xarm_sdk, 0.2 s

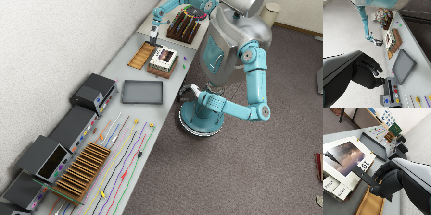R 433 -357 148, 0 0 -100, 65 76 0, 18, tips 15 29 124, 24 62 125, 6 62 125. L 468 293 301, 60 -33 -73, 25 94 -21, 15, tips 15 -32 125, 24 -62 125, 6 -62 126. Base. Camera 805 831 1110, -21 -51 -83, -95 31 5
right.set_servo_cartesian([432.7, -356.8, 147.6, -179.9, 0.1, 139.1])
right.set_gripper_position(157)
right.move_thumb(14.6, 29.5, 124.1)
right.move_index(23.6, 61.9, 125.3)
right.move_middle(6.3, 62.4, 125.1)
left.set_servo_cartesian([468.0, 293.1, 300.7, -163.8, 40.5, 175.6])
left.set_gripper_position(135)
left.move_thumb(15.1, -31.6, 124.6)
left.move_index(23.9, -61.7, 125.5)
left.move_middle(6.1, -62.1, 125.6)
base.move(0.0, 0.0, 0.0)

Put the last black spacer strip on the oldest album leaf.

right.set_servo_cartesian([436.7, -301.6, 152.6, -180.1, -0.1, 139.0])
right.set_gripper_position(24)
right.move_thumb(15.3, 39.7, 121.9)
right.move_index(22.8, 56.4, 123.6)
right.move_middle(6.1, 58.4, 123.4)
left.set_servo_cartesian([468.1, 293.1, 300.7, -163.8, 40.5, 175.6])
left.move_thumb(14.8, -32.0, 125.1)
left.move_index(23.7, -61.8, 125.9)
left.move_middle(6.1, -62.2, 125.7)
base.move(0.0, 0.1, 0.0)
